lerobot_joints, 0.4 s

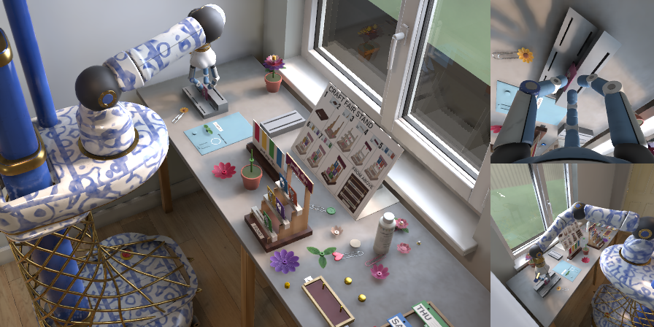R joints -6 77 56 80 108 -60 -102, 500 333 75, 4 0 -100, 100 0 4, 19, tips 0 -17 146, 15 9 146, -15 9 147. Torso joints 501. Base. Camera -213 -1244 1320, 35 64 -69, 88 -48 0
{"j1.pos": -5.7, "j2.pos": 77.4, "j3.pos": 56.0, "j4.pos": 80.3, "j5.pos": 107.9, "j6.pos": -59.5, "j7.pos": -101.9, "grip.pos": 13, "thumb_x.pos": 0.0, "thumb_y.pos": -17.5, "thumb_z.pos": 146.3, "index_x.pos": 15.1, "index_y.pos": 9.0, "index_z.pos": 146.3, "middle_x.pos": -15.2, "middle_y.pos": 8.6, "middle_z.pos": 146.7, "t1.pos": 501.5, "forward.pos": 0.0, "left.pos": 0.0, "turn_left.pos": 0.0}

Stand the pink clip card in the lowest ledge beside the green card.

{"j1.pos": -6.1, "j2.pos": 78.5, "j3.pos": 55.0, "j4.pos": 80.1, "j5.pos": 106.8, "j6.pos": -58.3, "j7.pos": -101.3, "grip.pos": 4, "thumb_x.pos": 0.0, "thumb_y.pos": -10.8, "thumb_z.pos": 146.3, "index_x.pos": 8.6, "index_y.pos": 5.6, "index_z.pos": 146.4, "middle_x.pos": -8.7, "middle_y.pos": 4.9, "middle_z.pos": 146.7, "t1.pos": 501.5, "forward.pos": 0.1, "left.pos": 0.1, "turn_left.pos": 0.0}
